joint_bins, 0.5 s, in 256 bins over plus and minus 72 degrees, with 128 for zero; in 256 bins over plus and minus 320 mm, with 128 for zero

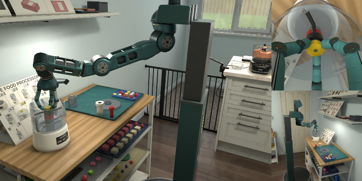R joints -44 66 39 -35 -112 -81, 528 366 206, -1 10 -99, -41 91 10, 27, tips 0 -22 151, 16 9 150, -22 13 152. Torso joints 682. Base. Camera -257 1192 699, 35 -87 -35, -93 -38 2

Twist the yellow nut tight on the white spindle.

128 129 125 129 125 136 21 128 125 130 130 130 131 125 129 131 128 128 128 128
